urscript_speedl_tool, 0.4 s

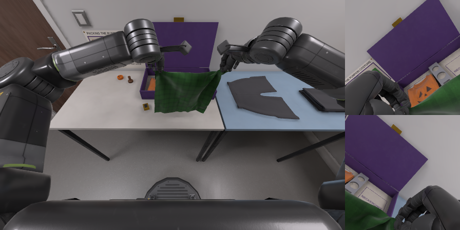R 215 271 441, 0 97 26, 0 -26 97, 0, tips 20 49 120, 21 59 126, 4 52 123, -13 51 121, -28 53 109. L -51 274 444, 0 97 25, 0 25 -97, 0, tips 16 -48 120, 22 -57 125, 5 -55 124, -12 -53 122, -28 -55 109. Base. Head 0 52. Camera 1423, 0 80 61, 100 0 0

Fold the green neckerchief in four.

speedl(in_tool([0.002, -0.019, -0.002, 0.00, 0.00, 0.00]), a=5) # right
rq_move(255) # right
set_thumb([0.000, 0.000, 0.000]) # right
set_index([0.000, 0.000, 0.000]) # right
set_middle([0.000, 0.000, 0.000]) # right
set_ring([0.000, 0.000, 0.000]) # right
set_little([0.000, 0.000, 0.000]) # right
speedl(in_tool([-0.005, 0.024, 0.005, 0.00, 0.00, 0.00]), a=5) # left
rq_move(255) # left
set_thumb([0.000, 0.000, 0.000]) # left
set_index([0.000, 0.000, 0.000]) # left
set_middle([0.000, 0.000, 0.000]) # left
set_ring([0.000, 0.000, 0.000]) # left
set_little([0.000, 0.000, 0.000]) # left
set_base([0.000, 0.000, 0.000])
set_head([0.00, 0.00])
